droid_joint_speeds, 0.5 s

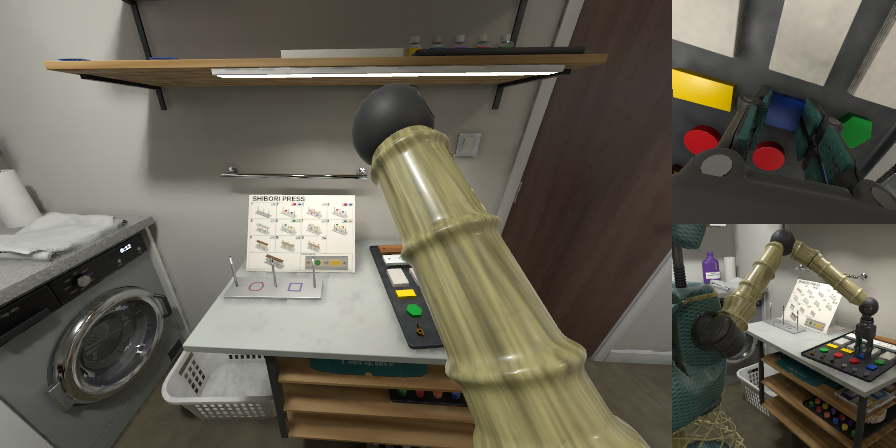R joints 131 -10 -48 107 52 -54 -63, 646 -524 27, 0 1 -100, -10 -99 -1, 37. Torso joints 457. Base. Camera 141 -17 539, 89 -16 -43, -18 -98 0

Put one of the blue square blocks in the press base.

[0.29, -0.14, 0.16, 0.03, -0.27, -0.08, 0.35, 0.72, 0.003, 0.000, 0.000, 0.000]
